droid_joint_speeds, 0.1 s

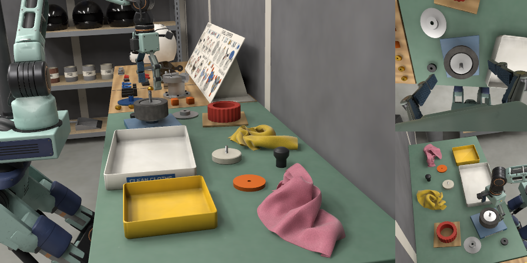R joints 88 -37 85 116 39 72 -38, 388 131 152, 0 0 -100, 34 -94 0, 138. Torso joints 230. Base. Camera 378 -1388 480, 11 94 -31, 99 -12 -4

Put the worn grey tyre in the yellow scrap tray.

[0.16, -0.06, 0.29, 0.21, 0.18, -0.31, -0.13, 0.00, -0.001, 0.000, 0.000, 0.00]
